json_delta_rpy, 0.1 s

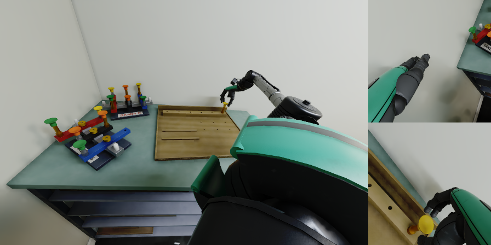R 274 -840 974, 1 -1 -100, 85 -52 1, 41, tips 14 18 125, 24 74 126, 6 74 126, -10 42 59, -22 42 53. L 392 125 1190, 0 1 -100, -100 0 0, 29, tips 55 -104 74, 27 -143 97, 4 -154 102, -18 -145 97, -40 -121 88. Base. Head -55 31. Camera 110 -74 1304, 41 -70 -58, -81 -57 11

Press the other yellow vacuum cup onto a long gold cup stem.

{"right": {"position": {"x": -0.6, "y": 0.6, "z": 1.3}, "grip": 0.44, "ring": {"ring_x": 0.0, "ring_y": -2.5, "ring_z": 2.2}, "little": {"little_x": -1.1, "little_y": 2.0, "little_z": -0.4}}}
